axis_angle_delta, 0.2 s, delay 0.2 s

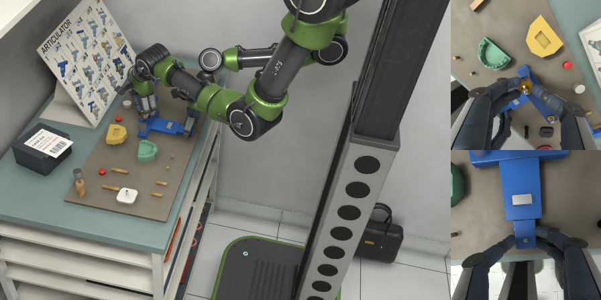R 396 -97 889, 21 1 -98, 1 -100 0, 28, tips 0 -23 145, 12 22 146, -12 22 145. L 529 -48 965, 0 -1 -100, 77 -64 1, 16, tips 0 18 144, 12 -16 145, -12 -15 146. Base. Camera 102 1089 1947, 10 -72 -68, -97 -21 8

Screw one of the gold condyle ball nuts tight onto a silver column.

right position: 0.0 0.0 0.0; rotation: 0.31 0.32 0.90 0.1; gripper: 1.3; thumb: 0.0 2.4 -1.0; index: 0.0 -1.8 -0.6; middle: 0.0 -2.0 -0.7
left position: -0.1 -0.1 -0.1; rotation: 0.01 0.01 -1.00 31.1; gripper: 0.1; thumb: 0.0 -0.4 -0.2; index: 0.0 0.3 -0.1; middle: 0.0 0.8 -0.2
base: 0.0 0.0 0.0
